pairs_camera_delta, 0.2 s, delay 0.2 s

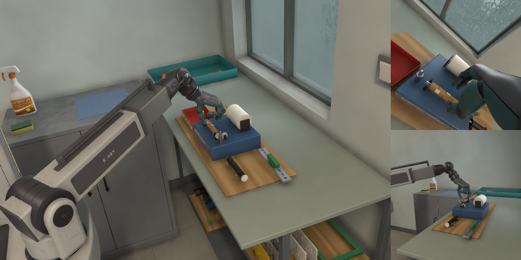R 62 -40 1398, 11 86 49, 94 -25 23, 37, tips 15 22 122, 23 73 123, 6 74 123, -8 31 78, -18 32 69. Camera 787, -11 -86 -49

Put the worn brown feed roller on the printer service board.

position x=+2 y=+17 z=+10 grip=+1 thumb thumb_x=+0 thumb_y=+0 thumb_z=+1 index index_x=+0 index_y=-1 index_z=+1 middle middle_x=+0 middle_y=+0 middle_z=-1 ring ring_x=+0 ring_y=+0 ring_z=+0 little little_x=+0 little_y=+1 little_z=+2
